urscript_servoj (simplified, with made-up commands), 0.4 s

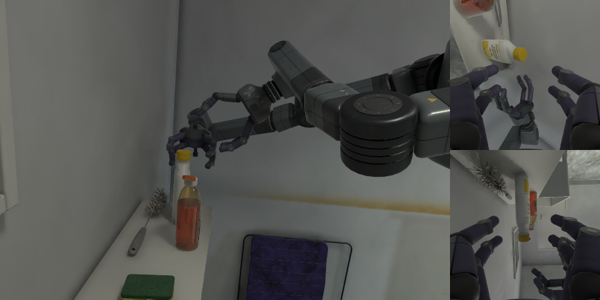R joints 62 28 -38 10 -68 104 -25, 747 -290 1093, 0 94 -34, -100 0 0, 97, tips 22 -58 176, 22 58 176, -22 58 176, -22 -58 176. L joints 71 5 -70 91 -160 91 68, 675 -198 1210, 79 -4 -61, 61 -4 79, 100, tips 22 60 176, 22 -59 176, -22 -59 176, -22 60 176. Torso joints 797. Camera 637 735 1375, 0 -97 -23, -100 -2 9
right: servoj([1.0793, 0.4924, -0.6663, 0.1747, -1.1786, 1.8161, -0.4449])
right: rq_move(91)
right: set_thumb([0.022, -0.058, 0.176])
right: set_index([0.022, 0.058, 0.176])
right: set_middle([-0.022, 0.058, 0.176])
right: set_ring([-0.022, -0.058, 0.176])
left: servoj([1.2396, 0.0803, -1.2196, 1.5948, -2.7908, 1.5936, 1.1862])
left: rq_move(87)
left: set_thumb([0.022, 0.060, 0.176])
left: set_index([0.022, -0.059, 0.176])
left: set_middle([-0.022, -0.059, 0.176])
left: set_ring([-0.022, 0.060, 0.176])
set_torso([0.797])

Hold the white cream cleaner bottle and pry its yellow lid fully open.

right: servoj([1.0390, 0.4864, -0.6566, 0.2404, -1.1716, 1.7736, -0.4170])
right: rq_move(108)
right: set_thumb([0.022, -0.053, 0.176])
right: set_index([0.022, 0.053, 0.176])
right: set_middle([-0.022, 0.053, 0.176])
right: set_ring([-0.022, -0.053, 0.176])
left: servoj([1.2378, 0.0820, -1.2177, 1.5959, -2.7903, 1.5915, 1.1851])
left: rq_move(130)
left: set_thumb([0.022, 0.046, 0.176])
left: set_index([0.022, -0.046, 0.176])
left: set_middle([-0.022, -0.047, 0.176])
left: set_ring([-0.022, 0.047, 0.176])
